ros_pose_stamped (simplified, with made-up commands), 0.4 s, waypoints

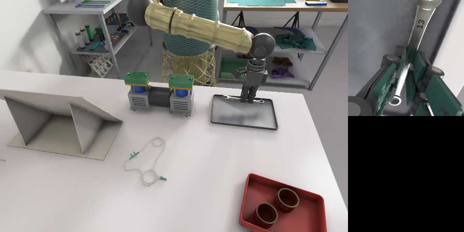R 715 308 40, 0 -1 -100, -100 7 0, 13. Base. Camera 1403 112 603, -69 -13 -71, -13 99 -5
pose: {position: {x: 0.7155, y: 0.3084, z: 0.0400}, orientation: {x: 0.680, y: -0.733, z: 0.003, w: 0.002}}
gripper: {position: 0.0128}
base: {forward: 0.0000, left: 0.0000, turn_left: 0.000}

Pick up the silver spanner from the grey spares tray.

pose: {position: {x: 0.7151, y: 0.3079, z: 0.0256}, orientation: {x: 0.678, y: -0.735, z: 0.002, w: -0.002}}
gripper: {position: 0.0000}
